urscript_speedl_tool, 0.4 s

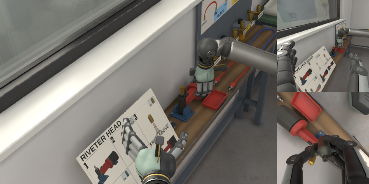R 190 961 1193, -6 98 17, 17 18 -97, 23, tips 0 -18 145, 23 9 144, 0 22 148, -23 11 144. L -8 643 634, 1 7 100, 98 21 -2, 126, tips 0 76 145, 23 -74 147, 0 -74 147, -23 -74 147. Base. Camera 1127, -5 62 78, 100 8 0

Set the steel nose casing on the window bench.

speedl(in_tool([0.030, 0.038, 0.204, -0.33, 0.08, 0.37]), a=5) # right
rq_move(240) # right
set_thumb([0.000, 0.000, 0.000]) # right
set_index([0.000, 0.000, 0.000]) # right
set_middle([0.000, 0.000, 0.000]) # right
set_ring([0.000, 0.000, 0.000]) # right
speedl(in_tool([-0.001, -0.001, 0.002, 0.00, 0.00, 0.00]), a=5) # left
rq_move(0) # left
set_thumb([0.000, 0.000, 0.000]) # left
set_index([0.000, 0.000, 0.000]) # left
set_middle([0.000, 0.000, 0.000]) # left
set_ring([0.000, 0.000, 0.000]) # left
set_base([0.000, 0.000, 0.000])
